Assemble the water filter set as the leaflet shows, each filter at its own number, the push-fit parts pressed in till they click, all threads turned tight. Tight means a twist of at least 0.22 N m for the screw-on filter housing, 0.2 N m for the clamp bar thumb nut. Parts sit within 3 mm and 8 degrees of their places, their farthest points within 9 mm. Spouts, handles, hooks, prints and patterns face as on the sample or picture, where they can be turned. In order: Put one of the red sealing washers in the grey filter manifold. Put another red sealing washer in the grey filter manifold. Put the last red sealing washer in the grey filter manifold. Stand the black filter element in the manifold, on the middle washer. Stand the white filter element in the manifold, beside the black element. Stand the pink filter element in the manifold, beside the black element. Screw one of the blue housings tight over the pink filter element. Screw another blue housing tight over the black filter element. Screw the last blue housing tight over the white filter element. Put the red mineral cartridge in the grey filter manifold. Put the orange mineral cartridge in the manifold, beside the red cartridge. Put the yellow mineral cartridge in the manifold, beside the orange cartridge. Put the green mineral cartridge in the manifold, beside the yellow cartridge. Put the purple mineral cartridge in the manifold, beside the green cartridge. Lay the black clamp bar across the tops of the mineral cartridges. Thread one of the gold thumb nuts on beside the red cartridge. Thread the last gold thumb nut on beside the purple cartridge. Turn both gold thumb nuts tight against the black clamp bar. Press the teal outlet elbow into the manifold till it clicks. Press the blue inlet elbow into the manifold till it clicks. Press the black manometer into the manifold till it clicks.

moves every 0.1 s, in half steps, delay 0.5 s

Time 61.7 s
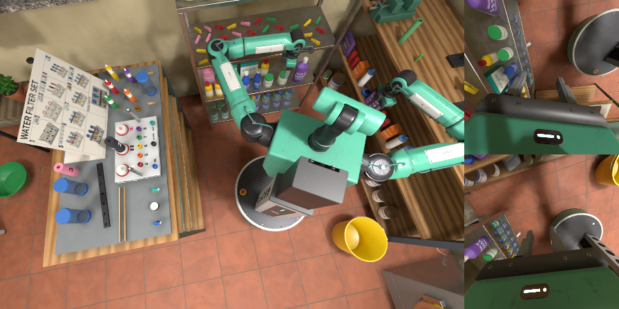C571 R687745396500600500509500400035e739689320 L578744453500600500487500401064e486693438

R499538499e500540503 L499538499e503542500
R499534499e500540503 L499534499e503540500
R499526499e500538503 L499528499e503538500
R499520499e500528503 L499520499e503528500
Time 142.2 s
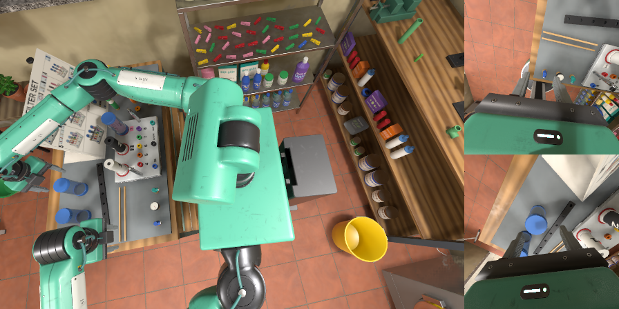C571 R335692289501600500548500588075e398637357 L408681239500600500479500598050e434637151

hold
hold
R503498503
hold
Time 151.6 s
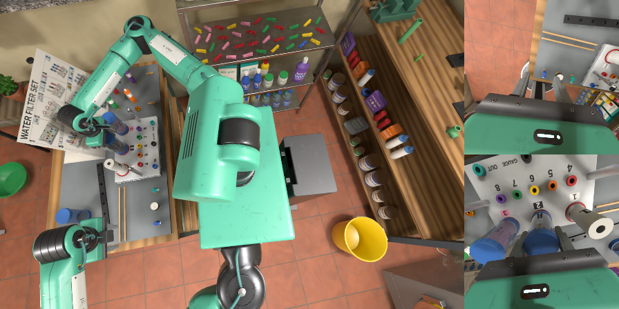C571 R376704332500600500494500400056e424642410 L408681240500600500479500598050e434637151

R503500497500606500500
R503500497500604500500e496504496
R503500497500598500500
R501500499500562500500
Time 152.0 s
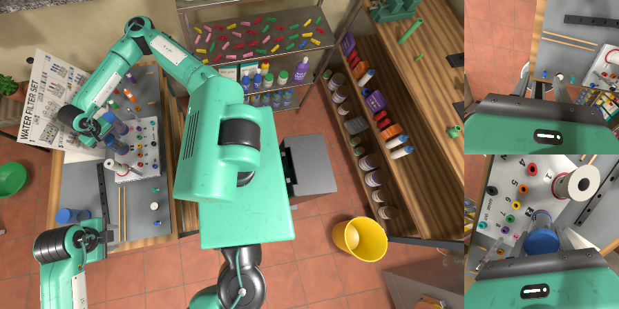C571 R376704332500600500425500434056e424643410 L408680240500600500479500598050e434637151

hold
hold
hold
R501498499500500500500
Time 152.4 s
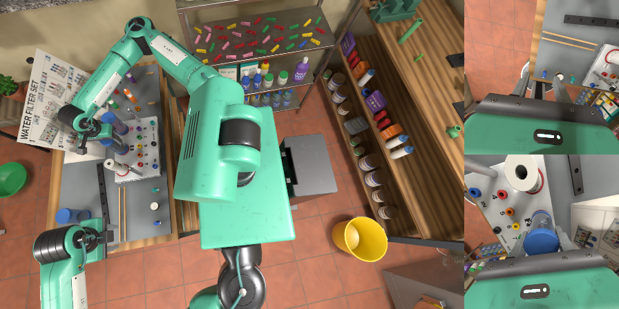C571 R376704332500600500400500498056e424643410 L408680240500600500479500598050e434637151

hold
hold
hold
hold
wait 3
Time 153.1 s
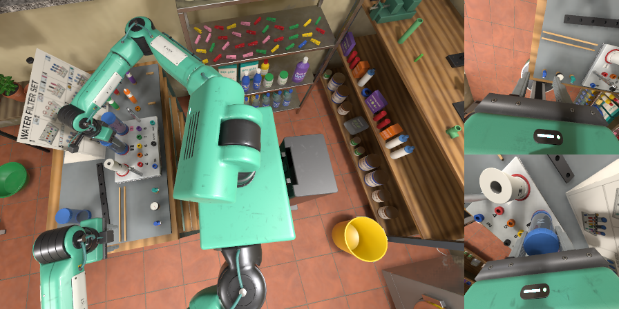C571 R376704332500600500403500525056e424643410 L408680240500600500479500598050e434637151

R501498499500500500513
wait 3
R504498499500490500500
R504498499500452500500
R503500500500414500500
R501500499500398500500
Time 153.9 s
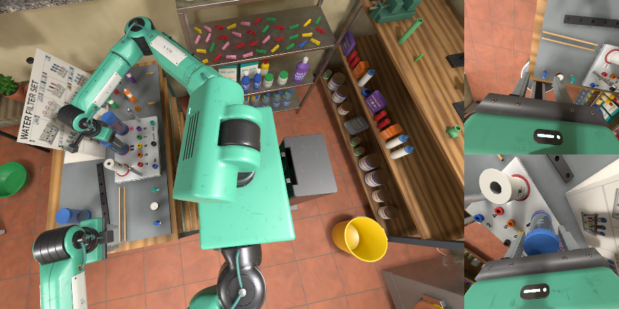C571 R376704332500600500403500525069e424644410 L408681240500600500479500598050e434637151

R501498499500396500500
R504496499500396500500e496496496
R504496499499396501500
R504496499499394501500
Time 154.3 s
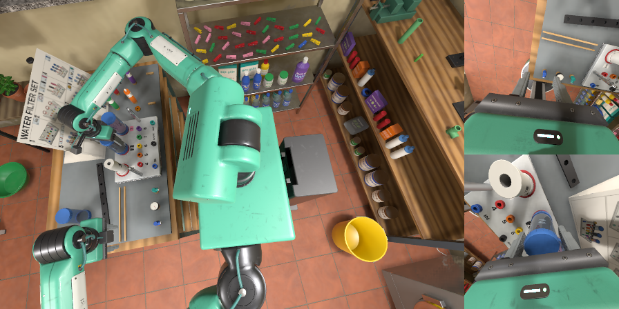C571 R376704332501600500400501501069e424644410 L408680240500600500479500598050e434637151

R503498500500394500500
R501498499500396500500e496494496 Le500502500
R501498499500396500500
R503496497499396501500
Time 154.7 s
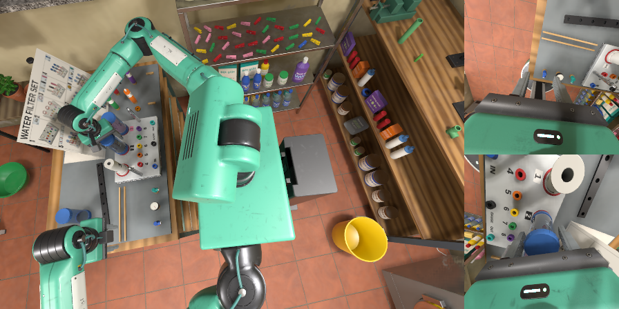C571 R376704332501600500428501430069e424644410 L408680240500600500479500598050e434637151

R504496499499396501500
R503498500501394501500
R503498500501394501500e495498494
R501498499500396500500
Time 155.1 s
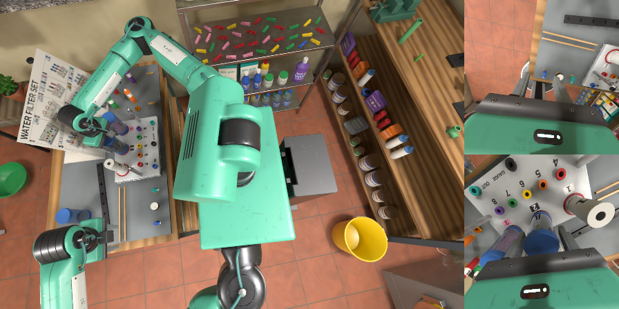C571 R376704332501600500508500400069e424643410 L408681240500600500479500598050e434637151

R501498499500396500500
R503498500500396500500
R503498500500396500500e496498496
R503498500500396500500
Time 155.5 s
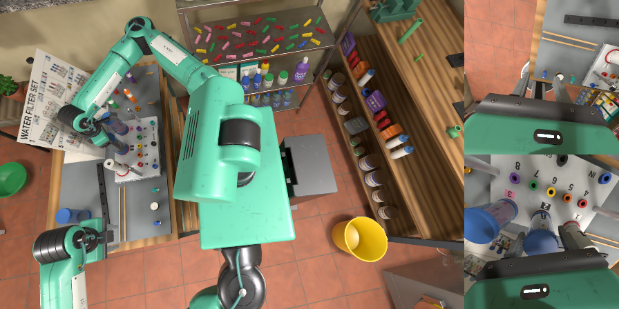C571 R376704332500600500570500428069e424643410 L408680240500600500479500598050e434637151

R501498499500394500500
R501498499500394500500
R501498499500396500500e496494498
R503498500500396500500
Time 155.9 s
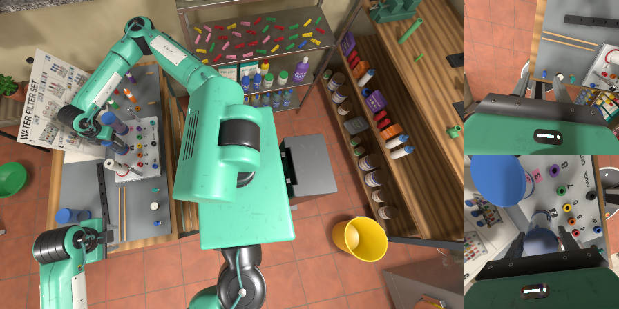C571 R376704332501600500600499508069e424643410 L408680240500600500479500598050e434637151

R504496499500408500500
R503498497500444500500
R503500500500482500500
hold
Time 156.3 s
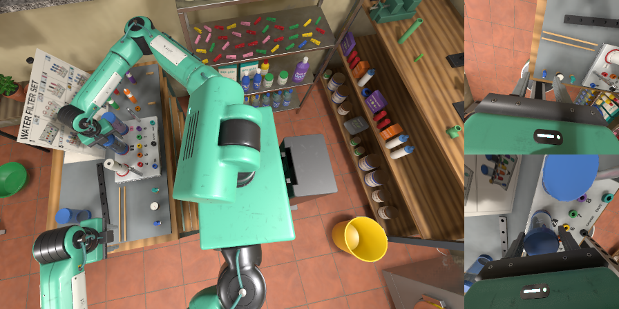C571 R376704332501600500572500570069e424643410 L408681240500600500479500598050e434637151

hold
R501498499500500500477
hold
hold
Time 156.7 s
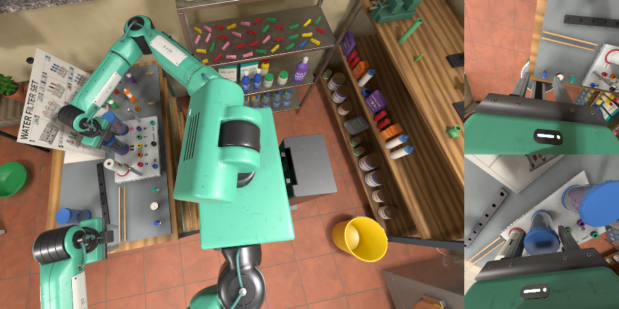C571 R376704332501600500526500597069e424642410 L408680240500600500479500598050e434637151

hold
R501496499500510500500
R501498499500548500500
R501498499500586500500
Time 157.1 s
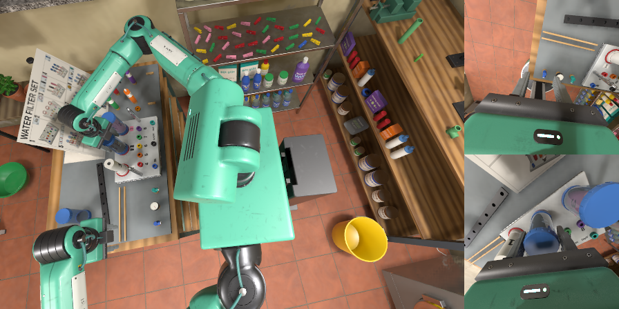C571 R376704332501600500525500597057e424642410 L408680240500600500479500598050e434637151

R503498500500602500500e497498497
R503498500500604500500
R503498500500604500500
R503498500500606500500
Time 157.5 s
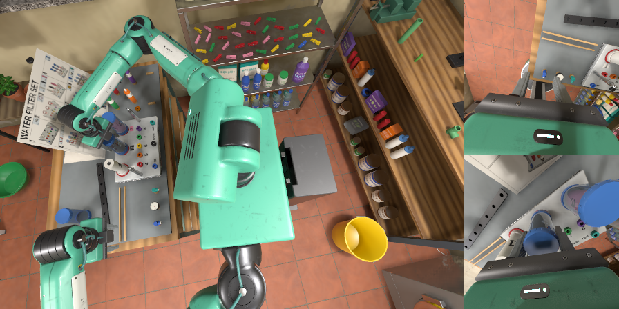C571 R376704332501600500540500592056e424643410 L408681240500600500479500598050e434637151

R504498499500604500500e496500496
R506498500500604500500
R506498500500604500500
R506498500500602500500e496500496
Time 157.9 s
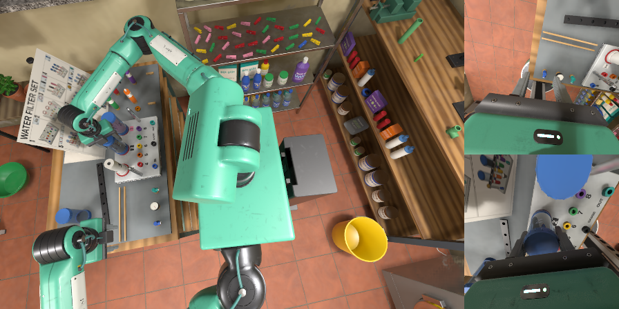C571 R376704332500600500588500547056e424642410 L408681240500600500479500598050e434637151

R506498500499604499500
R507498499499604499500
R507498499499604499500
R507498499499604499500e496498496
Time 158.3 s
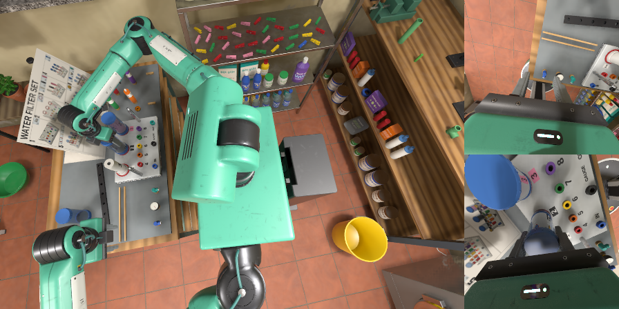C571 R376704332500600500596500470056e424643410 L408681240500600500479500598050e434637151

R509498498499606499500
R509498498499604499500
R509498498499604499500
R509498498499604499500e497500497
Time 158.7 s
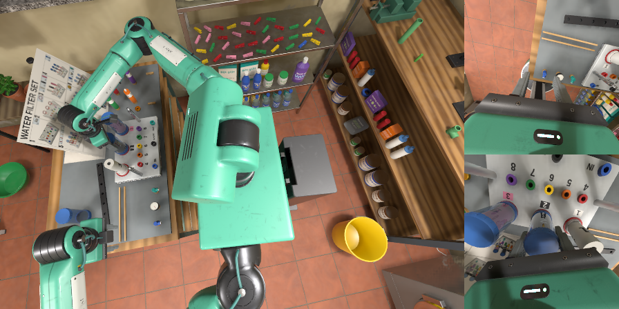C571 R375704332500600500547500412056e424643410 L408681240500600500479500598050e434637151

R507498496499602499500
R507498496499604499500
R507498496499606499500
R507498496499604499500e496498496
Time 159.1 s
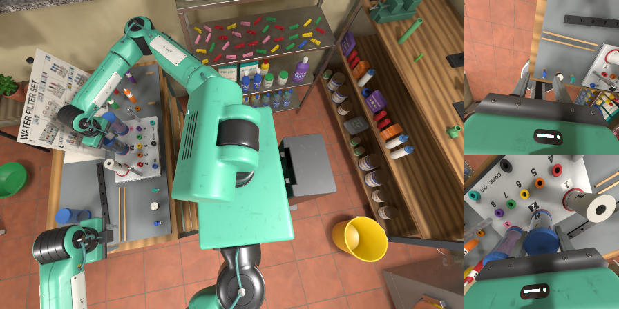C571 R375704332500600500470500405056e424643411 L408681240500600500479500598050e434637151

R506498495500604500500
R506498495500594500500
R506498495500556500500
hold
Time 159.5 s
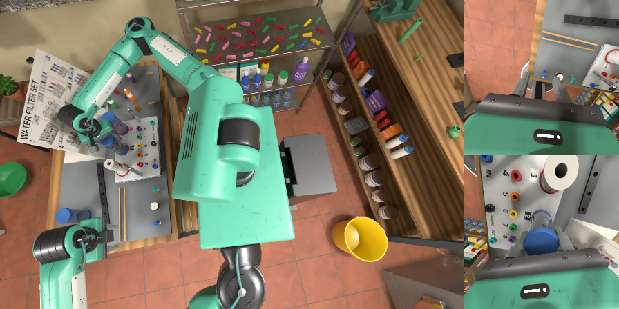C571 R376705333500600500412500453056e424644411 L408680240500600500479500598050e434637151

R506498495500502500500
hold
hold
R503498497500500500500
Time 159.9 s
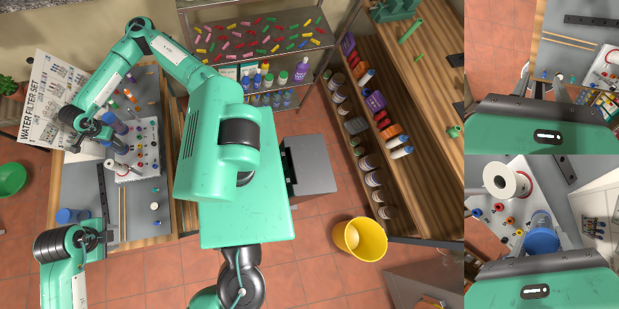C571 R376705333500600500402500522056e425644411 L408680240500600500479500598050e434637151

hold
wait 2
R501498499500500500500
hold
hold
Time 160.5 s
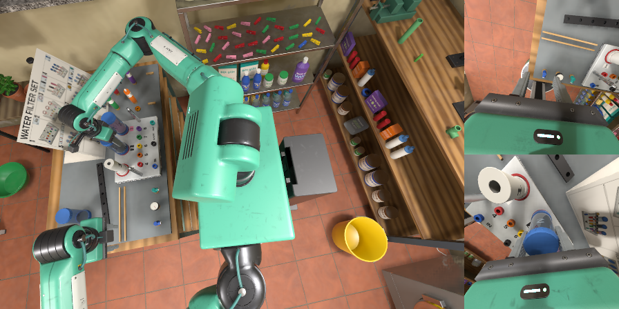C571 R376705333500600500403500526056e425644411 L408680240500600500479500598050e434637151

hold
R501498499500500500513
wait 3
R504498499500498500500
R504498499500464500500
R504498496500420500500
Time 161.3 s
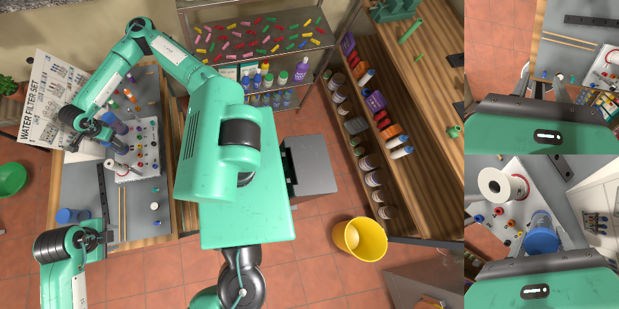C571 R376705333500600500404501526069e425644411 L408680240500600500479500598050e434637151

R504498496500396500500
R503498497499392501500
R501498499499390501500e496494496
R503498500500390500500
R503496500501390501500
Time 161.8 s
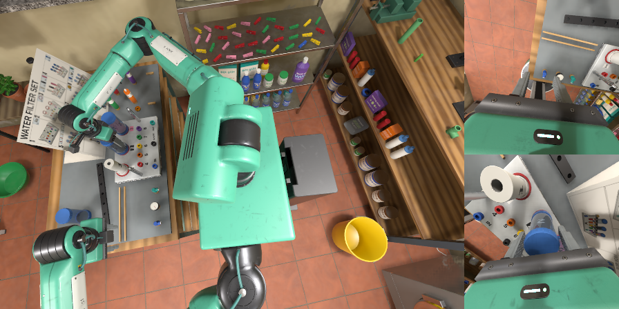C571 R376705332501600500401501516069e425644411 L408680240500600500479500598050e434637151

R501498499499390501500
R501498499500390500500
R503498500500390500500e496498496
R503498500499388501500
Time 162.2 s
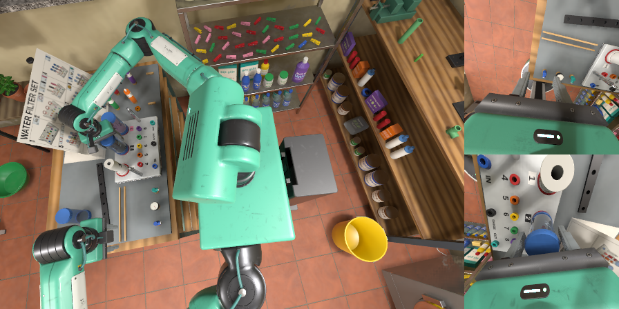C571 R376705332501600499426500432069e424643410 L408681240500600500479500598050e434637151

R503498500499390501500
R503498500501392501500
R501498499501390501500e496494496 Le500502500
R503498497500390500500
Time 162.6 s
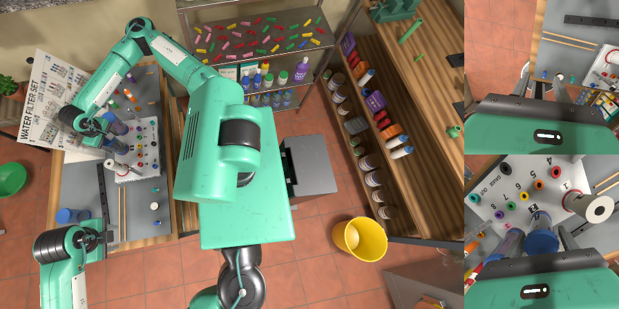C571 R376705332501600500489500401069e424644410 L408680240500600500479500598050e434637151

R501496499500390500500
R503498500500390500500
R503498500500390500500
R503498500500390500500e497496497 Le500502500
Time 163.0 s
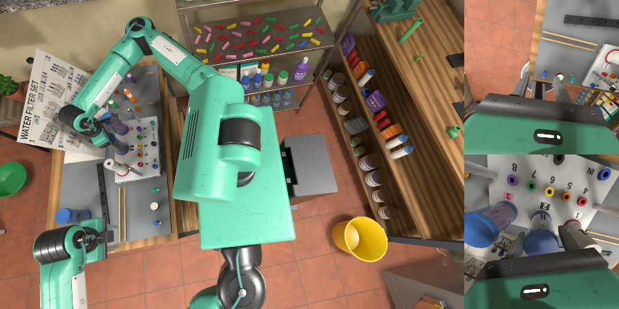C571 R376704332501600500566499425069e425644411 L408681240500600500479500598050e434637151

R501498499499390501500
R501498499500388500500
R501498499500388500500
R503498500500392500500
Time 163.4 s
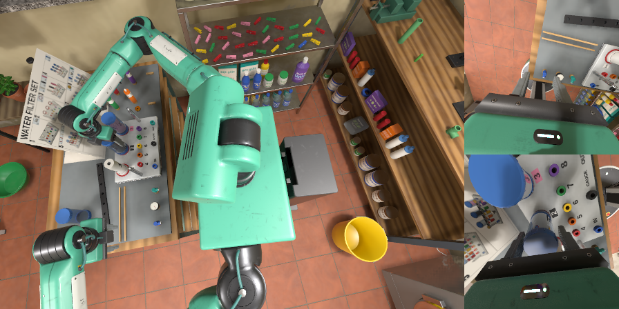C571 R376704332501600500600499497069e424643410 L408681240500600500479500598050e434637151

R503498500500392500500e496496496
R503498500500390500500
R501498499500390500500
R503498497500390500500
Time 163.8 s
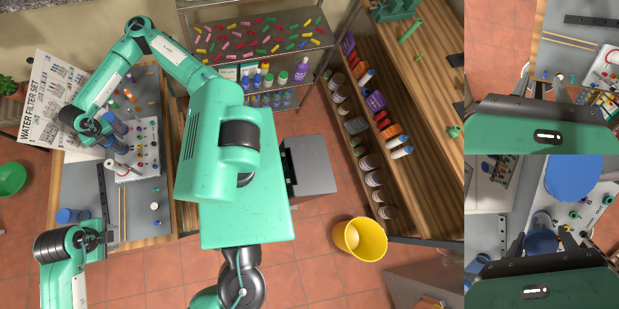C571 R376704332500600500569500572069e424643411 L408680240500600500479500598050e434637151

R503498497500392500500e496494498
R503498500500424500500
R501498499500466500500
hold
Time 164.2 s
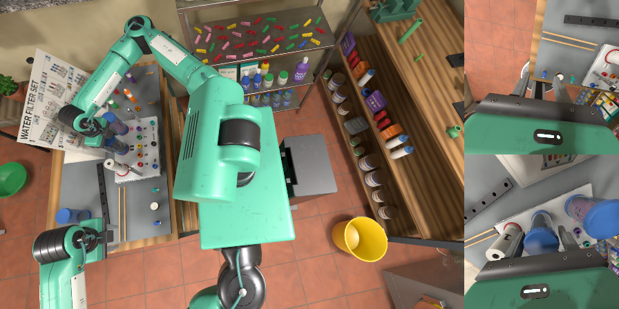C571 R376704332501600500494500600069e424642411 L408680240500600500479500598050e434636151

hold
R503498500500500503477
R503498500500508503500
R503498500500544500500
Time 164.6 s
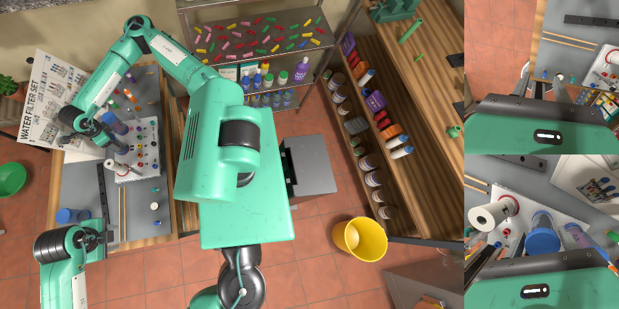C571 R376705332501600500429501571069e424642410 L408681240500600500479500598050e434637151

R506498498499584499500
R506498498499606499500
R506498498499608499500e496498496
R506498498499606499500
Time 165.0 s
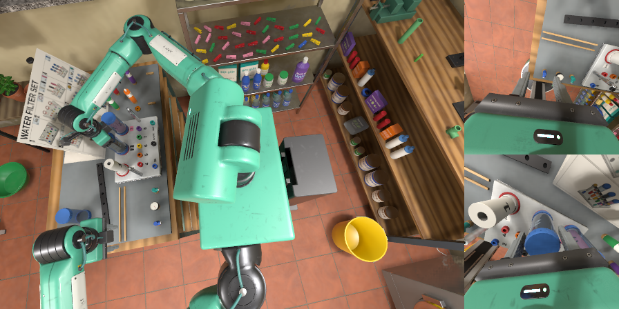C571 R376705332500600500427500569057e425642411 L408681240500600500479500598050e434637151

R506498498499608499500
R506498498499608499500
R506498498499608499500
R506498498497608500500e499500499
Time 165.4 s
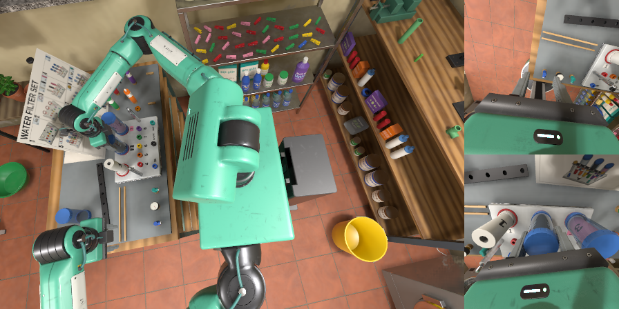C571 R376705332500600500481500598056e424642411 L408681240500600500479500598050e434636151

R506498498497608500500
R506498498497608500500
R506498498497610500500
R506498498499608501500e497500497
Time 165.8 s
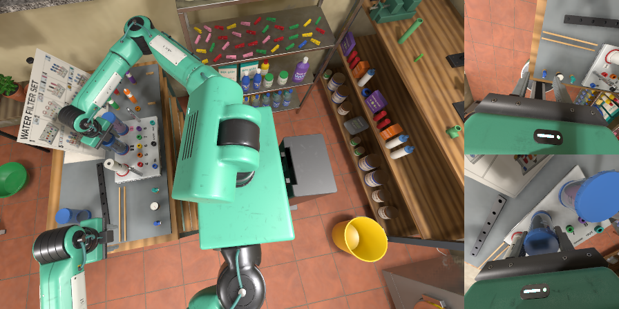C571 R376705332500600500548500588056e424643410 L408681240500600500479500598050e434636151

R506498498499608501500
R506498498499606501500
R506498498499610501500
R507498499499608501500e500500500
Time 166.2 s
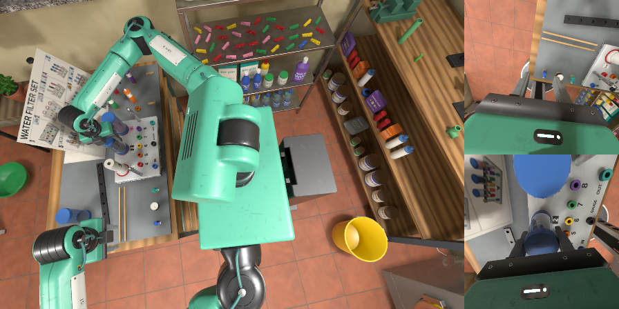C571 R376705332501600501597499526056e424643410 L408681240500600500479500598050e434636151

R507498499499608501500
R507498499499608501500
R507498499500610500500
R506498498500608500500e496502496
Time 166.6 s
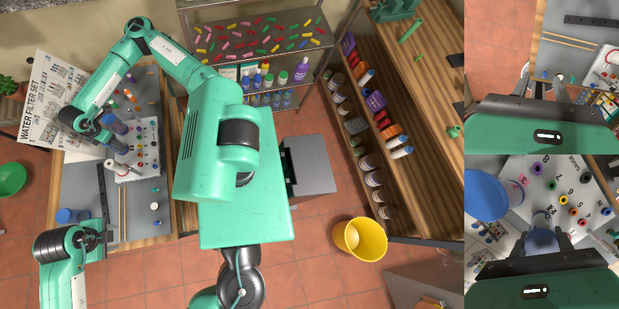C571 R376705332501600500580499440056e424644410 L408681240500600500479500598050e434636151

R506498498500606500500
R506498498500608500500
R507498499500610500500e497498497
R507498499500610500500
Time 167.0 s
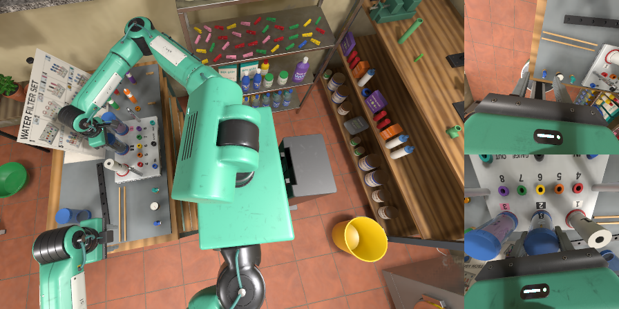C571 R376705332501600500522500402056e424644411 L408681240500600500479500598050e434636151

R506498498500604500500
R506498498500580500500
R506498498500556500500
R506498498500538500500
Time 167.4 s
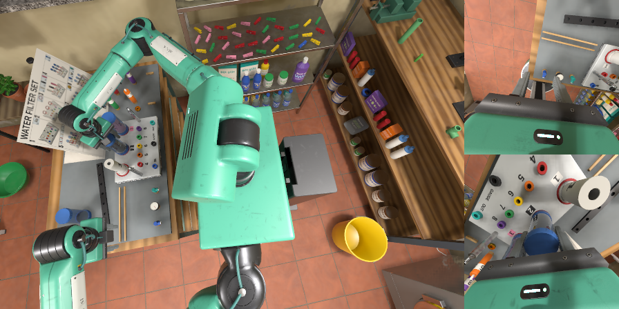C571 R376705332501600500437500422056e425644411 L408681240500600500479500598050e434636151

R506498498500528500500
R506498498500520500500
R506498498500514500500
R506498498500508500500
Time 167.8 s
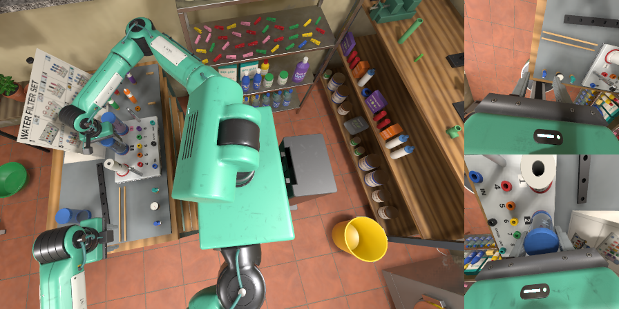C571 R376705332500600500404500474056e425644411 L408681240500600500479500598050e434636151

hold
hold
R503498497500500500500
hold
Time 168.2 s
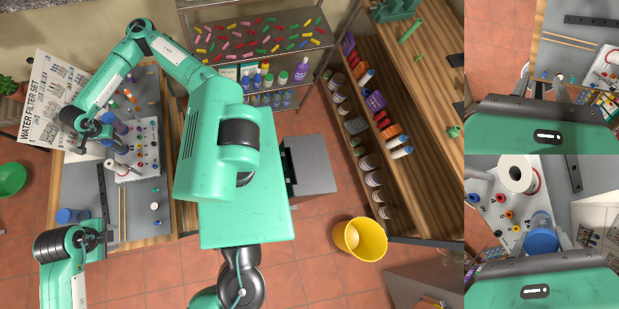C571 R376705332500600500400500496056e425645411 L408681240500600500479500598050e434636151

hold
hold
R501498499
hold
hold
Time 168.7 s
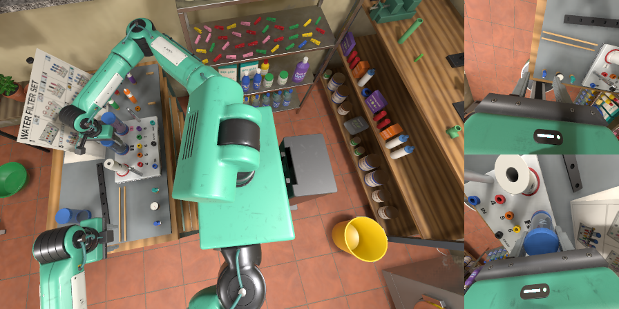C571 R376705332500600500400500498056e425645411 L408680240500600500479500598050e434636151

hold
R501498499500500500513
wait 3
R504494499
R504474499500502500500
R506454498
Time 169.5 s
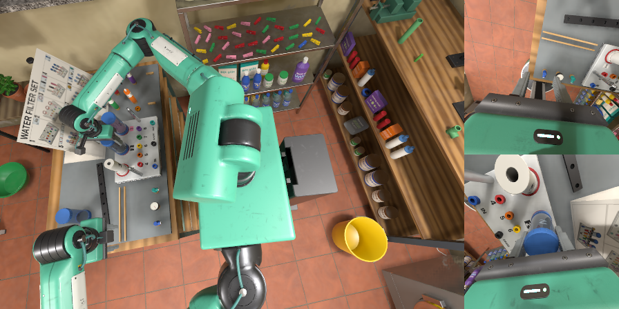C571 R376705332500600499400500498069e425645411 L408680240500600500479500598050e434636151

R504436496500500500500
R500430494500494500500
R497440487500480500500
R493458477501464499500
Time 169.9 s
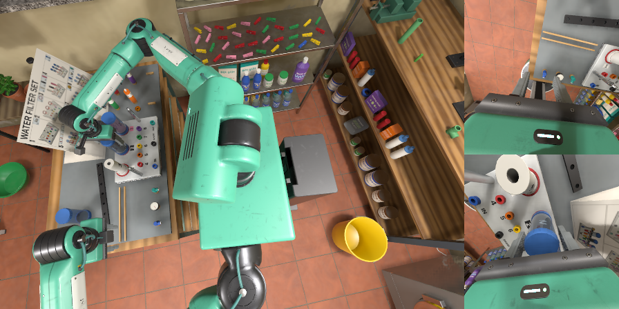C571 R376704332500600500400500498069e425645411 L408681240500600500479500598050e434636151

R488472468501448501500
R484482461501436501506
R484488455500426500500e467494460
R483490454500422500500e467494457
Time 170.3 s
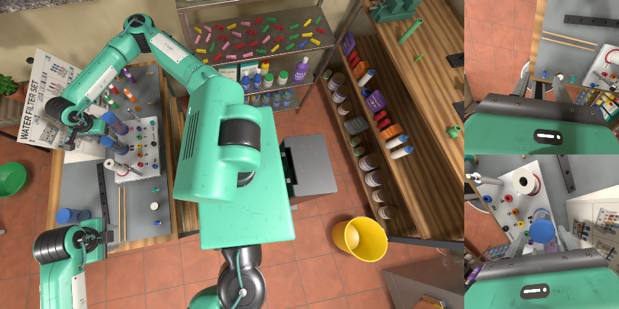C571 R376691331500600499400500495069e424641410 L408680240500600500479500598050e434636151

R482492452501422501500e467494454
R483496454501422501500
R482494452500422500500
R483496454500422500500
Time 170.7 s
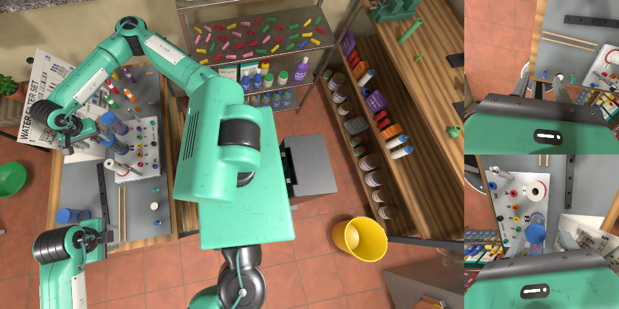C571 R373686324500600500411500455075e419638405 L408681240500600500479500598050e434636151

R483498454499422501500
R483498454499424501500
R483498454499422501500
R483500454501422501500
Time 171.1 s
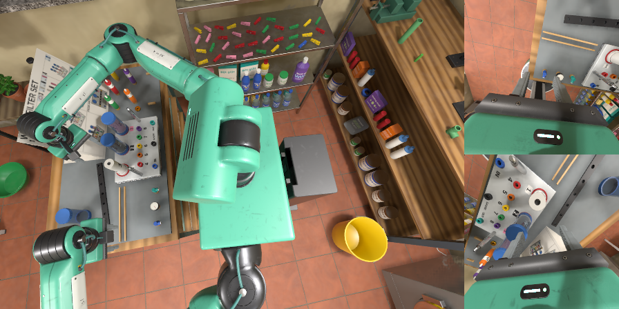C571 R368685314500600501451501413075e413637396 L408681240500600500479500598050e434637151

R483500456501424501500
R483500454500422500500
R483500454499422501500
R484502455499422501500
